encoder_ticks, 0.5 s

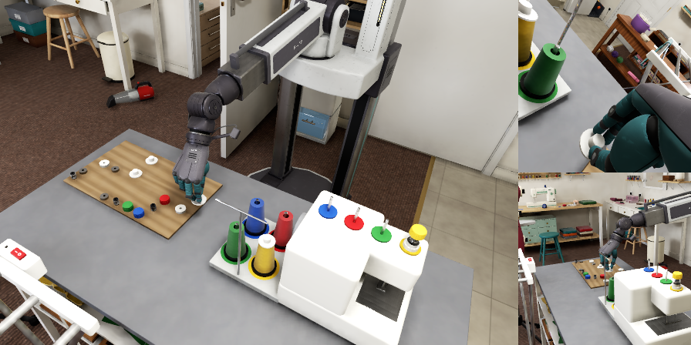R joints 2 79 85 19 -45 -33, 704 40 124, 1 0 -100, 93 36 1, 11, tips 16 33 122, 24 60 122, 7 57 123, -8 29 68, -17 31 60. Torso joints 694. Base. Camera 1201 523 798, -65 -39 -65, -56 82 6
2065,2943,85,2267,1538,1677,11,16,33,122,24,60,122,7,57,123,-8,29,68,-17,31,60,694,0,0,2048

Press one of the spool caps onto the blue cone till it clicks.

1959,2983,39,2218,1516,1763,0,16,42,119,23,57,121,6,53,121,-8,29,64,-17,31,58,694,0,0,2048
